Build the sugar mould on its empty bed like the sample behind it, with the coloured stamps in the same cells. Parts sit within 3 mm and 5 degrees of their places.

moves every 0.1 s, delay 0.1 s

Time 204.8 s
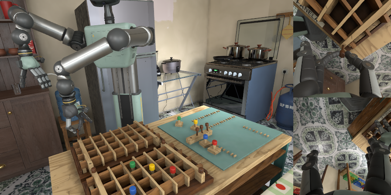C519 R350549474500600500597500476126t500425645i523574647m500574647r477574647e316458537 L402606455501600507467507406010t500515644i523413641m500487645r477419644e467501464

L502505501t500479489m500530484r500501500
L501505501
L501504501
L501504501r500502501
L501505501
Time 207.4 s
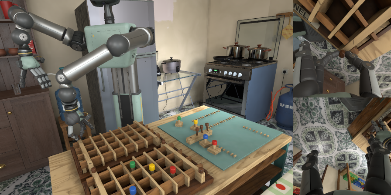C519 R350549474500600500597500476126t500425645i523574647m500574647r477574647e316458537 L403615455501600507467507406012t500516644i523413641m500486646r477422645e466507465

L503486500t500500499m500500499
L511481500t500501499m500499499
L522481501t500504500m500497500
L536487501500499500500t500504500i500499500m500496500r500498499e534488490
L548495502t500504501i500492495m500496500r500487493e542490488
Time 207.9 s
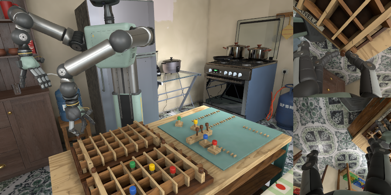C519 R350549474500600500597500476126t500425645i523574647m500574647r477574647e316458537 L407608455501600506467506406016t500517643i523412641m500484646r477422645e472502463

L553499502500498500500t500503501i500490493m500497500r500482489
L556499502500498500500i500491493r500482488
L555499502500498500500t500502501i500494495r500488491
L556500503500498500500i500496497r500491493
L555500503i500496497
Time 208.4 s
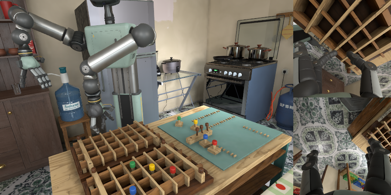C519 R351549474500600500597500476126t500425645i523574647m500574647r477574647e316458537 L435607456500600506470506405024t500521644i523404635m500480646r477404634e499498459

L554499503501499500500r500496497e549494506
L554499502501498500500i500496496e547495510
L554500502500498500500i500496496e547495513
L554500502500498500500
L555499503500498500500
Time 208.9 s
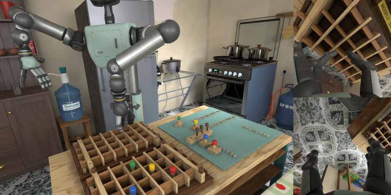C519 R351549474500600500597500476126t500425645i523574647m500574647r477574647e316458537 L464607457499600506473506404025t500522645i523400631m500480646r477397629e527496464

L555499503500498500500
L555499503e547506528
L555500503500498499500e544507530
L554500503
L553499502500498500500
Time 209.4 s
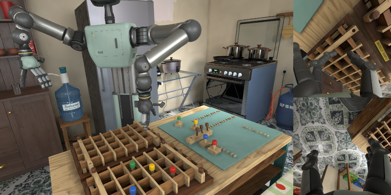C519 R351549474500600500597500476126t500425645i523574647m500574647r477574647e316458537 L494607458499600506477505403025t500522645i523398629m500480646r477397629e553497478

L552499503e535509536
L554499503500498500500e531508537
L555499503
L553499503500498500500
L554500504
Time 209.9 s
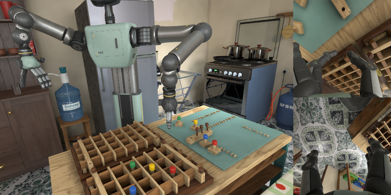C519 R351549474500600500597500476126t500425645i523574647m500574647r477574647e316458537 L523606458498600505480505402025t500522645i523398629m500480646r477397629e572500499

L552499504500498500500
L551500504500497500500
L544502503
L534505503
L521507502
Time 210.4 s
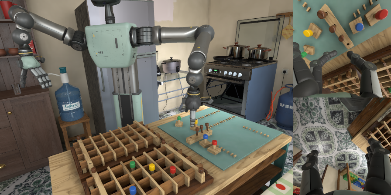C519 R351549474500600500597500476126t500425645i523574647m500574647r477574647e316458537 L551607459497600505484505401025t500522645i523398629m500480646r477397629e580502515

L510507501500500499500
L503504501
hold
hold
hold
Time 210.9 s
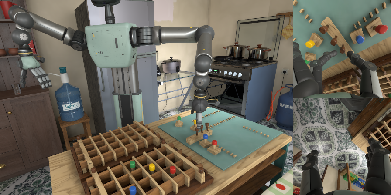C519 R351549474500600500597500476126t500425645i523574647m500574647r477574647e316458537 L557610460498600506484505401025t500522645i523398629m500480646r477397629e580502516

hold
hold
L497499501
hold
hold
hold
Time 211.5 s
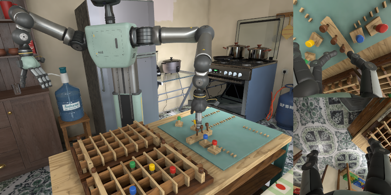C519 R351549474500600500597500476126t500425645i523574647m500574647r477574647e316458537 L557610460498600506484505401025t500522645i523398629m500480646r477397629e580502516

L499504502
L499510502
L500511502
L500508501
L499505501
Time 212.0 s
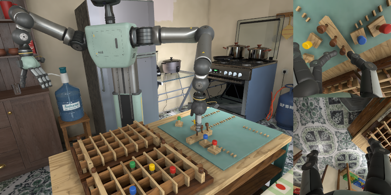C519 R351549474500600500597500476126t500425645i523574647m500574647r477574647e316458537 L557615460498600506484505401025t500522645i523398629m500480646r477397629e580503515

L499502501
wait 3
Lt500497500m500502500
Lt500495500m500504500
hold
Lt500495500m500504500
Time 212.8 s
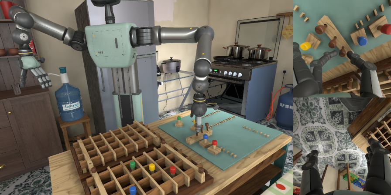C519 R351549474500600500597500476126t500425645i523574647m500574647r477574647e316458537 L557616460498600506484505401022t500521645i523398629m500481646r477397629e579503514

Lt500495500m500504500
Lt500495500m500504500
Lt500499500m500501500
L499500501t500492497i500502502m500513495r500502501
Lt500484492i500505504m500525487r500505504
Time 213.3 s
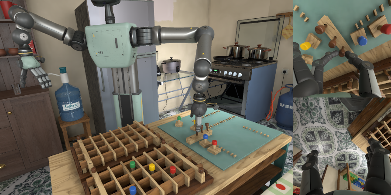C519 R351549474500600500597500476126t500425645i523574647m500574647r477574647e316458537 L557616460498600506484505401014t500516645i523398629m500484647r477397629e579503514

Lt500478488i500506505m500533481r500506505
L500495501t500479489i500506505m500531483r500506505
L499488502t500479489i500506505m500531483r500506505
L498477502t500479490i500507505r500506505
L497463501i500507505m500532483r500507505
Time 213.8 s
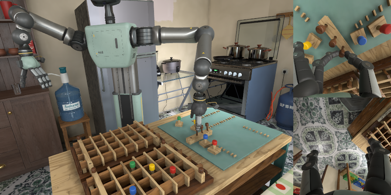C519 R351549474500600500597500476126t500425645i523574647m500574647r477574647e316458537 L557614460498600506484505401010t500514644i523404635m500486645r477405635e580503515

L491456498501500500500i500507504r500507504
L480458493i500507504r500504502
L467467486i500507504r500504502
L456481481i500507504r500506503
L450492478i500507504r500507504
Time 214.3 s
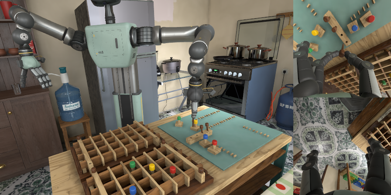C519 R351549474500600500597500476126t500425645i523574647m500574647r477574647e316458537 L549594457498600506484505401010t500514644i523414641m500486646r477413640e580500515

L448497478500500499500
L449498479500500499500i500504502r500505502e473491456
L449499479e469490456
L448499478e465487457
L448500479e461490459
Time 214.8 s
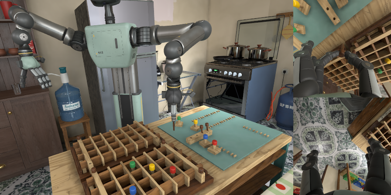C519 R351549474500600500597500476126t500425645i523574647m500574647r477574647e316458537 L521592444499600507484507402010t500514644i523422645m500486646r477421645e567496492

L449499478500500500500
L449499479
L449499479500500500500e451491467
L450499480e448492470
L450498479e450497475
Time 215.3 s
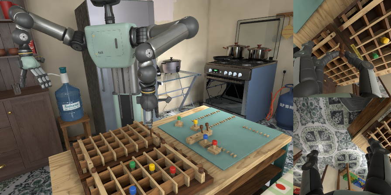C519 R351549474500600500597500476126t500425645i523574647m500574647r477574647e316458537 L493593433499600508484508402010t500514644i523422645m500486646r477422645e544492472

L449499479499500500500
L449499478
L449498479500500500500
L451499480
L449499479500500500500
